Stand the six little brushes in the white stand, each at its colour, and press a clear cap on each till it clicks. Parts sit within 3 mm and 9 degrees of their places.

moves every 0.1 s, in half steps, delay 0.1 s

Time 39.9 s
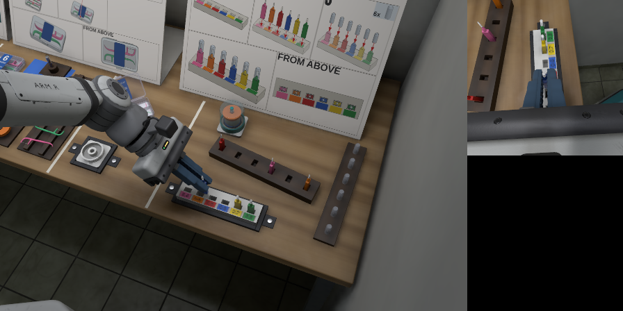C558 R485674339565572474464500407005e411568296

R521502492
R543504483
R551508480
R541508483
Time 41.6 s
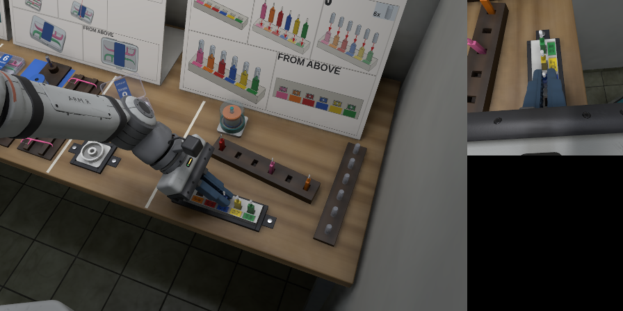C558 R494681336565572475464500407005e418570300

hold
R502500500500500500500
hold
R500498500
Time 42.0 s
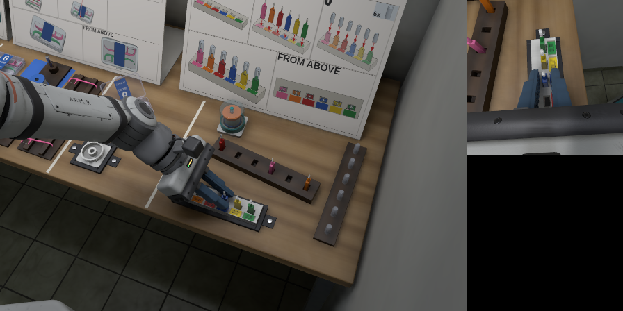C558 R494681336565572475464500407014e418570300

hold
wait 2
R484482505
R469464513500500500510
R463454517500496500500
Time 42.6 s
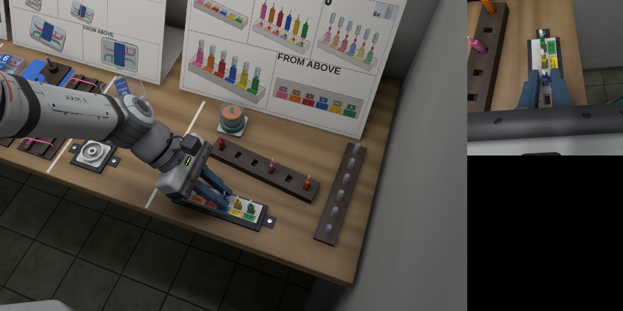C558 R490677337565572475464500407016e415569298

R472460520500490502500
R483470519502480504500
R492478521504470506500
R500482520506462505500
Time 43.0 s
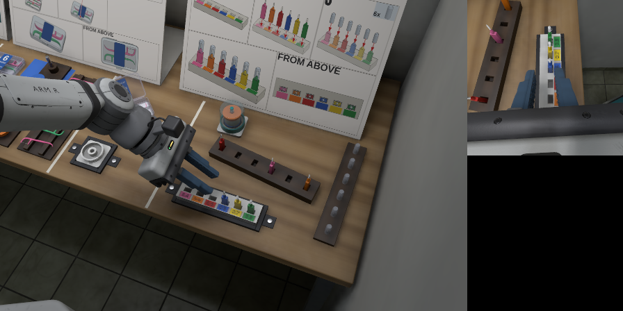C558 R487671341566574487479501402024e410566292

R502484522506460506500
R502486524504460504500
R504488524502460502500
R504492526502460502500
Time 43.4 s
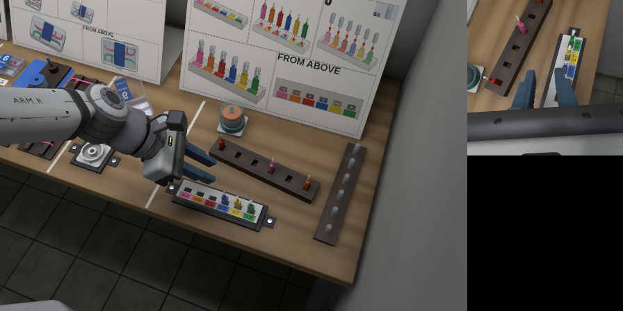C558 R488669346565576505504504400024e407564285

R502492526502460502500
R502494526502460500500
R502496526502460498500
R502498526502460498500
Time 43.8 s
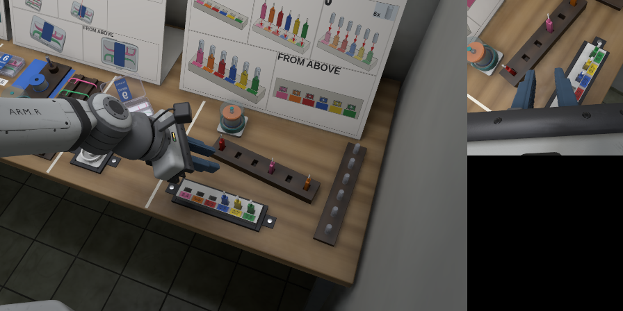C558 R488667352560575526534505406024e406564282

R502498526500460496500
R502500528500460496500
R500502526502460496500
R502502526502462496500
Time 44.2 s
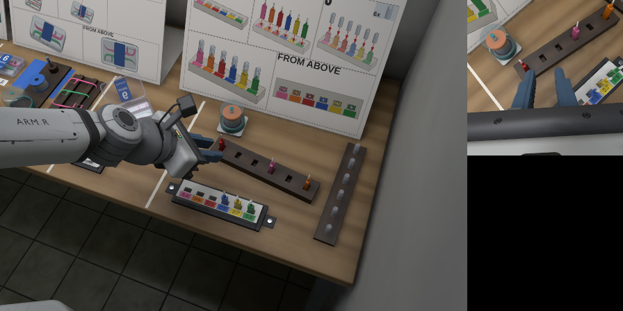C558 R489668356554574541556504418024e407564282

R502502524502462494500
R500502526501462492500
R500504526501462492500
R500506528503462492500
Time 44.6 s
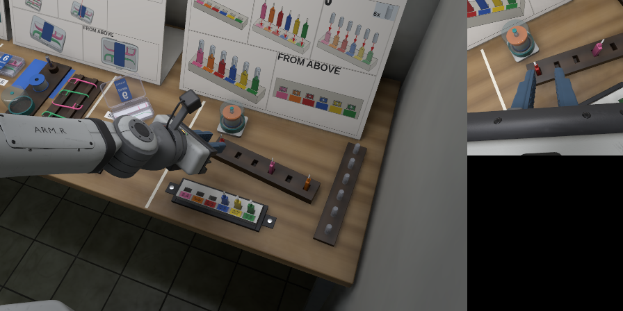C558 R489668362545571554576502435024e410565283

R500508526506462494500
R499506516504474496500
R500502506
hold
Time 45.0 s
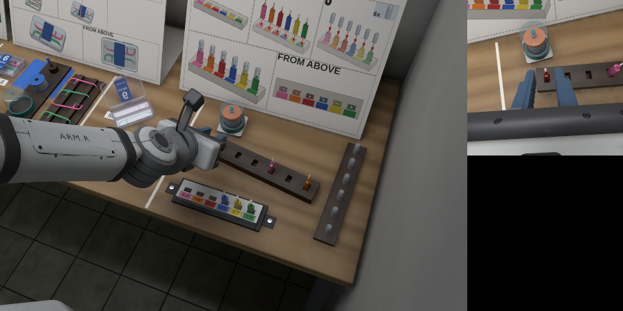C558 R489669365536568563587500450024e414566285

hold
R504514506
R507530513
R512544519
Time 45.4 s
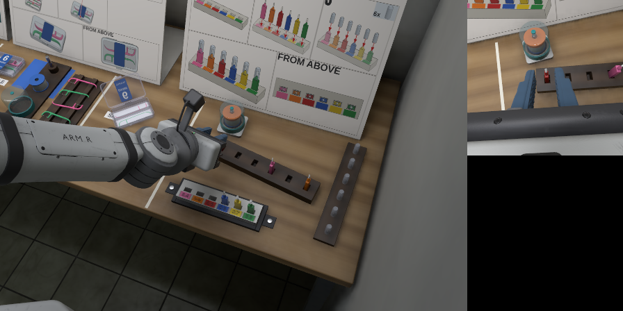C558 R490673367536568563587500450024e417567287

R512548519
R509540515
R507530511
R504516506
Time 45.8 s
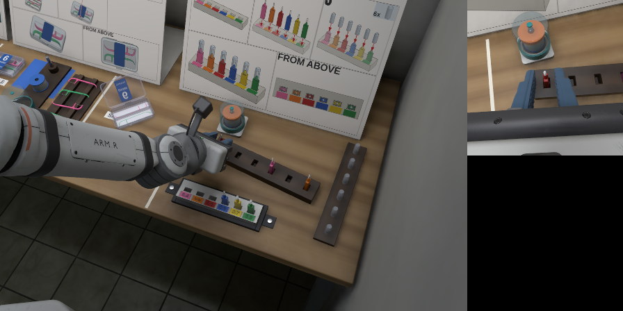C558 R492681370536568563587500450024e423570293

hold
hold
R500498500500500500476
hold
hold
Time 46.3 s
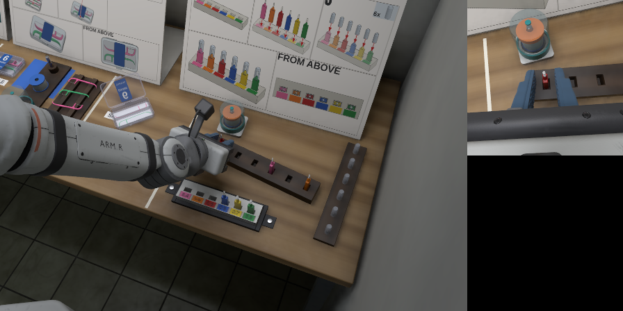C558 R492681370536568563587500450024e424570294

hold
hold
hold
hold
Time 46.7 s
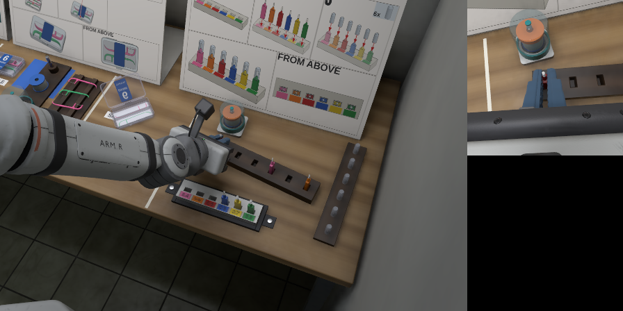C558 R492681370536568563587500450005e424570294

hold
R500484500
R500468500
R500450498500504500500
R500444498500508500500
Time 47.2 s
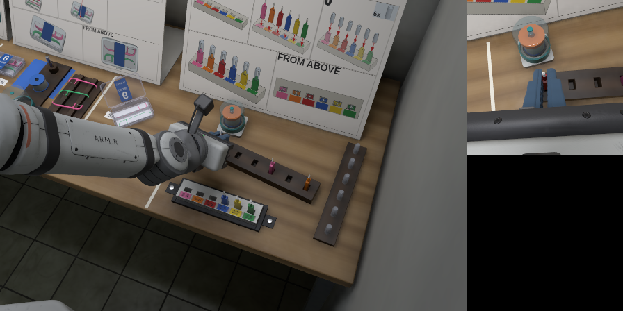C558 R492674370537568563586500449005e421568291

R500446494500520502500
R497456490500532506500
R493468485501538508500
R486476481499540508500
